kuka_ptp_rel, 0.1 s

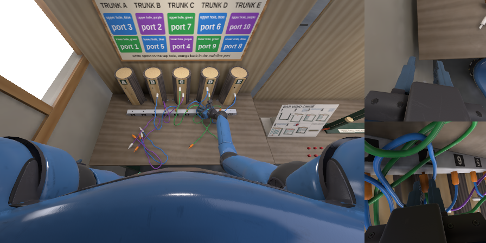R joints 5 12 67 52 -48 109, 635 -136 926, 62 53 -58, -65 76 0, 15. L joints 87 -5 131 31 -107 -90, 206 548 1098, 50 22 -84, -19 -91 -35, 36. Torso joints 831. Base. Head 0 62. Camera 92 0 1738, 47 0 -88, 0 -100 0

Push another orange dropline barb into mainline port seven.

R: PTP_REL {A1 -0.02, A2 0.34, A3 -0.99, A4 0.45, A5 0.39, A6 -0.64}
R: GRIP(0.0)
L: PTP_REL {A1 -0.16, A2 0.00, A3 0.00, A4 -0.10, A5 0.05, A6 0.10}
